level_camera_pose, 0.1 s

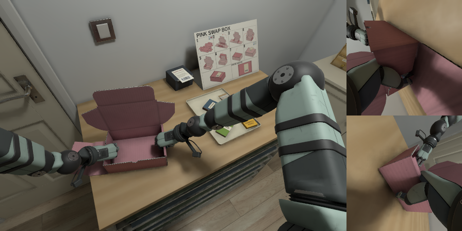R -38 611 364, -14 96 26, -98 -10 -16, 3, tips 13 28 104, 18 44 105, 3 45 103, -10 47 100. L -255 619 349, -22 75 62, -97 -11 -22, 2, tips 8 -26 105, 16 -39 104, 3 -42 103, -10 -41 102. Base. Head -14 49. Camera 636, 0 75 66, 100 0 0
R490653341486596526402490484003t500500500i500500500m500500500r500500500 L436655337478575562403489478002t500500500i500500500m500500500r500500500 B500500500 E500500

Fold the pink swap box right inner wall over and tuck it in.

R491653342485595527402489484000t505537479i498479489m501489494 L436656337479574564403490480003t501500500i500498501m500499500r500499500
